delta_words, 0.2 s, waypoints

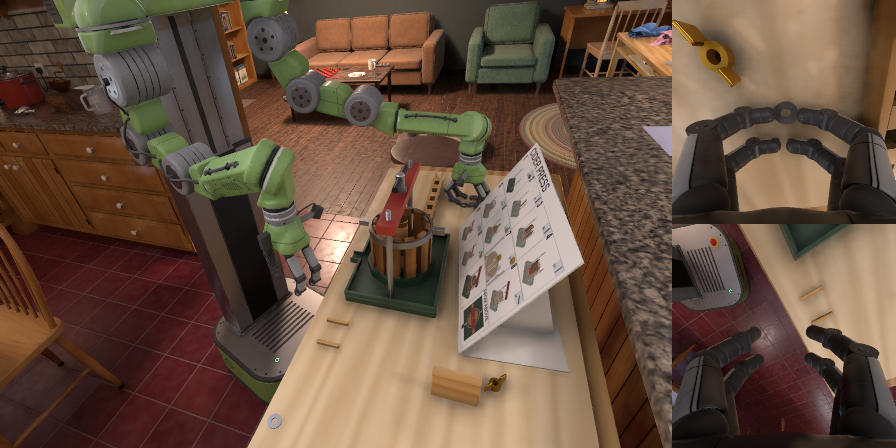R -141 516 552, 0 100 0, 67 0 -74, 49, tips 18 -33 147, 18 33 146, -18 33 147, -18 -33 146. L 339 658 974, 3 100 3, -82 1 58, 20, tips 18 19 130, 18 -17 130, -18 -10 128, -18 10 128. Base. Camera 668, -6 58 81, 99 11 0

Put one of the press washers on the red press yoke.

R right 0 close 1i500500500m500500500r500499500 L down 1 tipaway 0 close 15t500496499i500507498m500501500r500499500 B500500500
